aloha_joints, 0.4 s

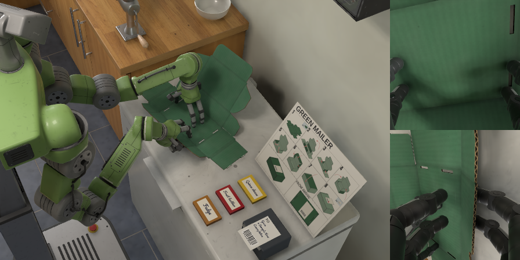R joints -25 -24 40 101 17 -89 -143, 514 -36 50, 66 14 -74, -72 -17 -68, 27, tips 19 -16 147, 18 27 147, -18 27 147, -18 -17 147. L joints -12 27 26 53 49 -133 -28, 605 87 16, 2 0 -100, -2 100 0, 119, tips 19 68 146, 18 -68 147, -18 -67 147, -18 68 147. Torso joints 702. Base. Camera -55 -1093 1623, 31 53 -79, 88 -48 2
[-0.206, 0.470, 0.451, 0.931, 0.858, -2.325, -0.488, 0.95, 0.019, 0.068, 0.146, 0.018, -0.068, 0.147, -0.018, -0.067, 0.147, -0.018, 0.068, 0.147, -0.432, -0.427, 0.692, 1.761, 0.304, -1.548, -2.493, 0.21, 0.019, -0.016, 0.147, 0.018, 0.027, 0.147, -0.018, 0.027, 0.147, -0.018, -0.017, 0.147, 0.702, 0.000, 0.000, 0.000]

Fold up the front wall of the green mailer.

[-0.226, 0.444, 0.466, 0.937, 0.837, -2.359, -0.480, 0.68, 0.018, 0.058, 0.148, 0.018, -0.044, 0.152, -0.018, -0.068, 0.146, -0.018, 0.067, 0.147, -0.437, -0.441, 0.686, 1.772, 0.293, -1.534, -2.491, 0.15, 0.019, -0.008, 0.147, 0.018, 0.026, 0.146, -0.018, 0.026, 0.147, -0.018, -0.008, 0.147, 0.701, 0.000, 0.000, 0.000]
